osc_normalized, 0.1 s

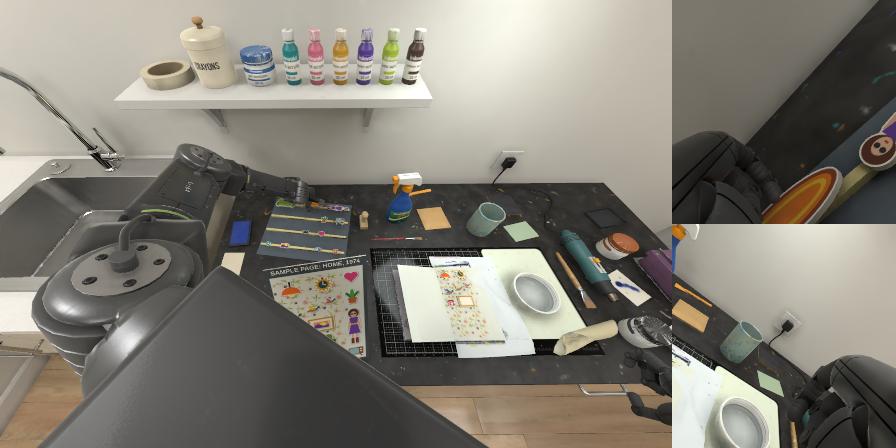R 379 -379 234, 28 9 -96, 91 28 30, 22, tips 14 15 90, 14 63 92, 6 37 62, -8 34 55, -18 33 50. L 554 423 16, 0 0 -100, -91 -41 0, 13, tips 15 -21 90, 14 -57 92, 6 -37 53, -8 -34 48, -18 -34 44. Base. Head 31 54. Camera 115 38 697, 49 30 -81, 52 -85 0

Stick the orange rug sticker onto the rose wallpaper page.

[0.000, 0.000, 0.000, 0.000, 0.000, 0.000, 0.44, 0.000, 0.000, 0.000, 0.000, 0.000, 0.000, 0.000, 0.000, 0.000, 0.000, 0.000, 0.000, 0.000, 0.000, 0.000, -0.005, -0.036, 0.086, 0.000, 0.000, 0.029, 1.00, -0.007, 0.003, 0.001, 0.000, 0.000, 0.000, 0.000, -0.006, -0.005, -0.006, -0.005, -0.005, 0.000, 0.000, 0.000, 0.000, 0.000, 0.000, 0.000, 0.000]
